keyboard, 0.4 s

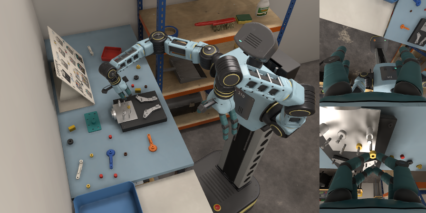R -145 1277 1169, 35 92 16, -40 -1 91, 12, tips 19 -13 131, 19 15 131, -19 8 128, -19 -8 128. L 205 843 663, 0 100 0, -56 0 83, 112, tips 19 66 131, 19 -66 131, -19 -66 131, -19 66 131. Base. Camera 1375, 2 76 65, 100 -2 0

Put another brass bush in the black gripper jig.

R> f1 s1 x12 thumb 0 -1 0 index 0 1 0 middle 0 2 0 ring 0 -2 1
